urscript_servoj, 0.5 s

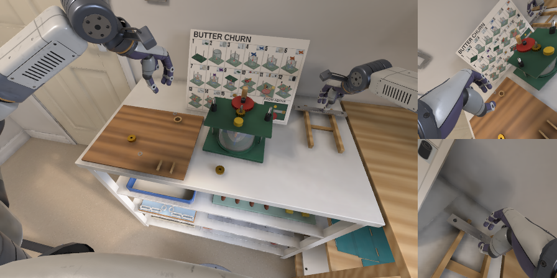R joints 93 33 -114 51 91 -39 26, 774 -311 55, 0 1 -100, 100 -1 0, 39, tips 15 20 124, 24 74 125, 6 74 125, -10 40 66, -22 39 60. L joints 75 60 -53 116 73 -84 32, 531 239 232, 0 0 -100, -95 32 0, 29, tips 15 -25 124, 24 -69 125, 6 -69 125, -10 -41 66, -21 -39 60. Torso joints 645. Base. Head 12 51. Camera 125 16 531, 62 13 -77, 21 -98 0
servoj([1.6176, 0.5693, -1.9847, 0.8961, 1.5811, -0.6876, 0.4508]) # right
rq_move(150) # right
set_thumb([0.015, 0.020, 0.124]) # right
set_index([0.024, 0.074, 0.125]) # right
set_middle([0.006, 0.074, 0.125]) # right
set_ring([-0.010, 0.040, 0.066]) # right
set_little([-0.022, 0.039, 0.060]) # right
servoj([1.3117, 1.0398, -0.9182, 2.0193, 1.2728, -1.4716, 0.5653]) # left
rq_move(177) # left
set_thumb([0.015, -0.025, 0.124]) # left
set_index([0.024, -0.069, 0.125]) # left
set_middle([0.006, -0.069, 0.125]) # left
set_ring([-0.010, -0.041, 0.066]) # left
set_little([-0.021, -0.039, 0.060]) # left
set_torso([0.645])
set_base([0.000, 0.000, 0.0000])
set_head([0.2084, 0.8824])

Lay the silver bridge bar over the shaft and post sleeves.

servoj([1.5728, 0.5595, -1.9786, 0.8735, 1.5661, -0.6540, 0.4535]) # right
rq_move(149) # right
set_thumb([0.015, 0.019, 0.124]) # right
set_ring([-0.010, 0.040, 0.067]) # right
set_little([-0.021, 0.039, 0.060]) # right
servoj([1.3116, 1.0408, -0.9177, 2.0207, 1.2733, -1.4713, 0.5657]) # left
rq_move(176) # left
set_thumb([0.015, -0.024, 0.124]) # left
set_index([0.024, -0.070, 0.125]) # left
set_ring([-0.010, -0.041, 0.065]) # left
set_base([0.000, 0.000, 0.0001])
